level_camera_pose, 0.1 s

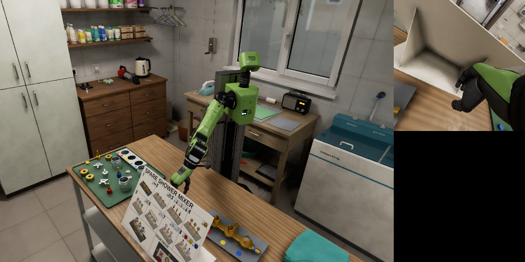R -47 826 920, 0 100 0, -80 0 -59, 33, tips 15 23 124, 24 71 125, 6 71 125, -10 40 66. Base. Camera 1775, 2 47 88, 100 -3 0
R488706480500600500420500441033t500500500i500500500m500500500r500500500 B500500500

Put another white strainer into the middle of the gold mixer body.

Ri500499500 B470502436
